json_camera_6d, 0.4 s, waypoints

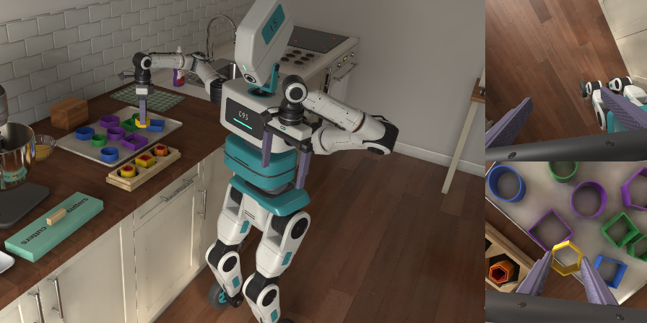R -429 -185 2078, -9 86 50, -12 -51 85, 53. L 114 34 1382, -8 86 50, -66 -42 62, 128. Base. Camera 1017, 8 -86 -50
{"right": {"position": [-0.429, -0.185, 2.078], "rotation": [-0.989, -0.014, -0.147, -0.119, -0.511, 0.852], "gripper": 0.053}, "left": {"position": [0.114, 0.034, 1.382], "rotation": [-0.745, 0.278, -0.606, -0.662, -0.418, 0.622], "gripper": 0.128}, "base": [0.000, 0.000, 0.000]}

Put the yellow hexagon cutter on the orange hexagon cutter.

{"right": {"position": [-0.339, -0.107, 1.972], "rotation": [-0.996, -0.049, -0.072, -0.039, -0.498, 0.866], "gripper": 0.043}, "left": {"position": [0.114, 0.034, 1.383], "rotation": [-0.745, 0.278, -0.607, -0.662, -0.418, 0.622], "gripper": 0.128}, "base": [0.000, 0.000, 0.000]}
